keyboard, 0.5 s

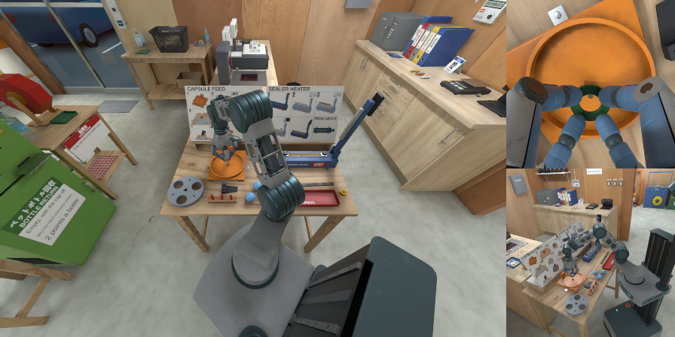R -147 646 630, 0 100 0, -94 0 -34, 28, tips 0 -26 157, 25 0 156, 0 21 157, -21 0 157. Base. Head -52 50. Camera 746, 0 77 64, 100 0 0

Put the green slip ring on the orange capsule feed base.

> a1 f17 x15
